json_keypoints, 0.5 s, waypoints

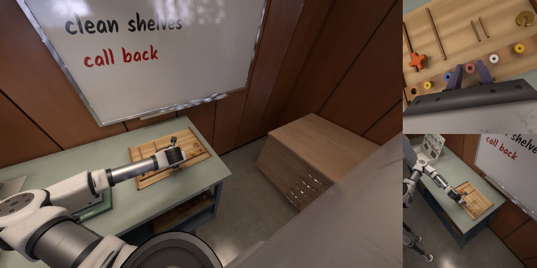R 699 -118 46, 56 -9 -82, -16 -99 0, 35. Base. Camera 243 -40 636, 65 -35 -68, -48 -88 0
{"arm": {"points": [631.9, -107.2, 144.5, 703.8, -91.2, 45.9, 694.9, -145.2, 45.8]}, "base": [0.0, 0.0, 0.000]}

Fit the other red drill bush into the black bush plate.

{"arm": {"points": [632.0, -107.2, 152.5, 701.1, -108.3, 53.9, 697.9, -128.0, 53.9]}}
